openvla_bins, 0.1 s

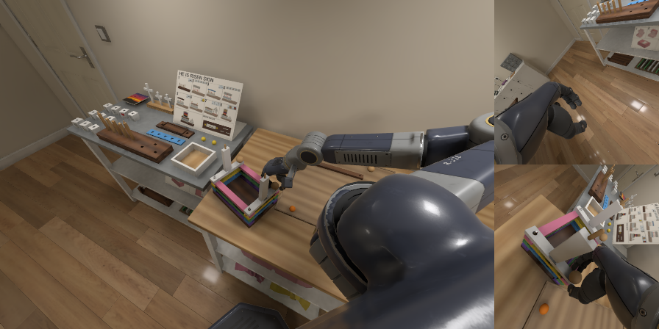R 102 77 664, 18 67 72, -83 -28 47, 30, tips 14 25 124, 24 70 125, 7 71 125, -10 40 61, -21 40 55. L -538 291 274, 0 69 72, 70 52 -49, 32, tips 15 -23 124, 23 -70 125, 7 -70 125, -10 -40 66, -22 -39 59. Base. Head -34 46. Camera 651, 0 -69 -72

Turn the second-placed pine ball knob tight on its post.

128 127 128 128 128 128 72 129 131 129 128 125 128 127 129 128 128 128 132 128 127 132 128 128 128 128 128 128 86 128 128 128 128 128 128 128 128 128 128 128 128 128 128 128 128 128 128 128 128
